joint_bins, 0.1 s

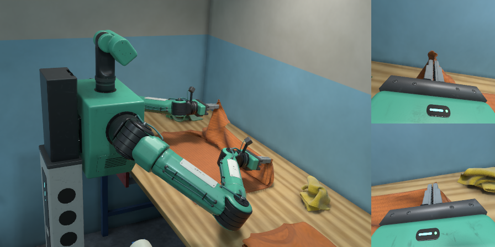R joints 53 46 -71 113 -13 -64 82, 700 -201 901, 98 0 -19, 0 -100 2, 3. L joints 54 52 -63 117 -13 -60 80, 704 247 990, 100 0 -5, 0 -100 0, 3. Torso joints 550. Base. Camera -392 -1460 1696, 44 82 -37, 89 -45 6

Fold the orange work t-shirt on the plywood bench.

130 126 128 123 134 130 126 0 133 124 125 118 135 132 126 3 128 128 128 128
